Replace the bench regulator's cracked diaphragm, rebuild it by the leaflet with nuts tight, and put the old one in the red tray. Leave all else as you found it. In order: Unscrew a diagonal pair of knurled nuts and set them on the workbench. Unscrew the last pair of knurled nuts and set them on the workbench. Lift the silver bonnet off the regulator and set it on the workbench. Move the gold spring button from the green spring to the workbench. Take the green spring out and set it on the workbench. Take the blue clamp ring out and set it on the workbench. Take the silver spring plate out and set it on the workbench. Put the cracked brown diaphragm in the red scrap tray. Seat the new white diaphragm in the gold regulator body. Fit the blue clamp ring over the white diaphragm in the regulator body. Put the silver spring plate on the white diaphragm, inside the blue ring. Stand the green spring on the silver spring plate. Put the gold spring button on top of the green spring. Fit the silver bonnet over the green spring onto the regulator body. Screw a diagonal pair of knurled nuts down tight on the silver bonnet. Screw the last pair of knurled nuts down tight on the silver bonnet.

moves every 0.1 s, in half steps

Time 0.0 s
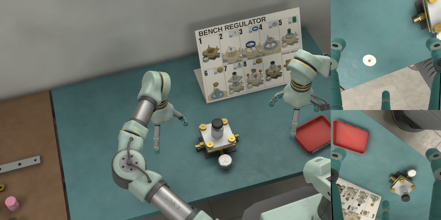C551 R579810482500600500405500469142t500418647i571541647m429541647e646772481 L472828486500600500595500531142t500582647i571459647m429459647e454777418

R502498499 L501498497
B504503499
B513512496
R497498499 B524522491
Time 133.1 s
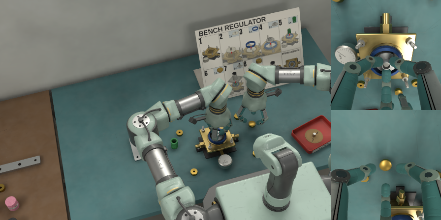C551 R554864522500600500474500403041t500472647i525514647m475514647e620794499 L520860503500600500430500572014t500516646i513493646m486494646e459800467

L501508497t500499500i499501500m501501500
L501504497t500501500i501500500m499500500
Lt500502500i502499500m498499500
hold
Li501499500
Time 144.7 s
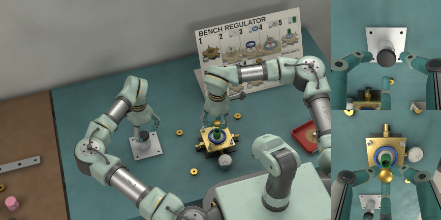C551 R519842503500600500474500403022t500480646i516509646m483509646e590781499 L452853504500600500430500571055t500536647i530482647m469482647e423792439

hold
hold
hold
hold
L504496499
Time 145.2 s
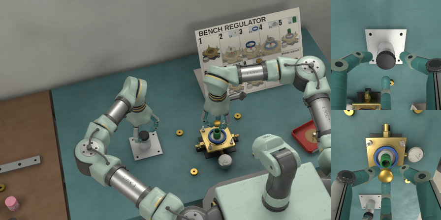C551 R519842503500600500474500403022t500480646i516509646m483510646e590781499 L452853504500600500430500571055t500536647i530482647m469482647e423792439

R504498499 L507496500
hold
R507498500
hold
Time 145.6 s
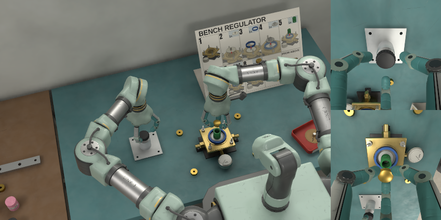C551 R520843503500600500474500403022t500480646i516509646m483510646e590781499 L452853504500600500430500571055t500536647i530482647m469482647e423792439

L503496498
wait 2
R501504497501502502500t500512495i487492493m514491493 L503506498
R501514497t500513494i485491492m515490491 L503518498
R502530496 L503538498
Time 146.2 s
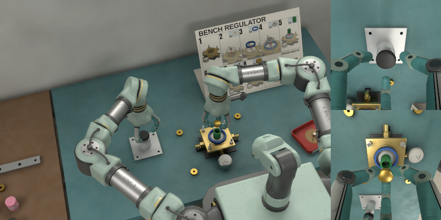C551 R520843503500600500473500404022t500481646i516509646m483510646e590782500 L452854504500600500430500571055t500536647i530482647m469482647e423793439

R503540498m515490491 L502554499
R503542498t500513494 L502560499
R502536499 L502558499t500495500i496502500m504502500
R502526499 L503544498t500489500i491505500m510506500
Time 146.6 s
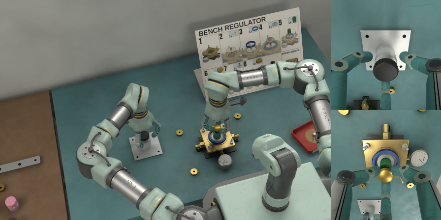C551 R520850503500600500473500404022t500481646i516509646m484509646e590786500 L452863504500600500430500571054t500535647i530483647m469482647e424798439

R502516499 L503530498t500496499i495503499m505503499
R503508498 Lt500497500i498501500m502501500
Lt500497499i497502499m503502499
Lt500490498i490506497m510506497
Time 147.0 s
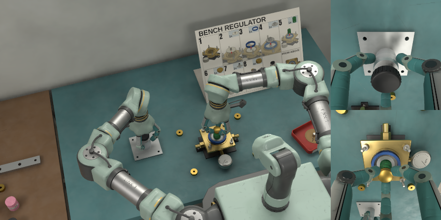C551 R520852503500600500473500404022t500481646i516509646m484509646e590788500 L452867504500600500430500571042t500529647i525486647m475485646e424800439

Lt500486495i483510493m516510493
Lt500485494i482511491m518510492
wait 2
R503498498 L503494498i483510492
R503500498t500510495i488493494m511493494 L503492498
R503502498t500504498i496498498m504497498 L502490499
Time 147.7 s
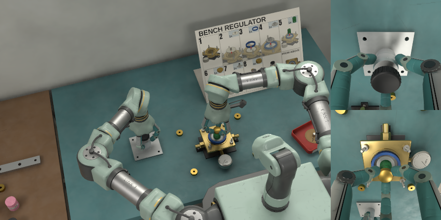C551 R520853503500600500473500404022t500481646i516509646m483510646e590788500 L452867504500600500430500571038t500527646i523487646m476486646e424800439

Rt500499500i501500500m499500500 L502488499
Rt500498500i502501500m499501500 L502486499
Rt500497500i503501500m498501500 L502486499
Rt500496500i504502500m497502500 L503486498
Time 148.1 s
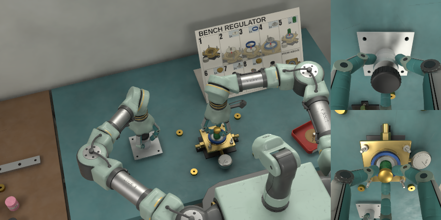C551 R520853503500600500473500404028t500477646i519511646m481511646e590788501 L452866504500600500430500571038t500527646i523487646m476486646e424800439

Rt500495500i505503500m496503500 L506484498
R502494499 L518470497
R502488499 L535454498
R503476498 L561436497
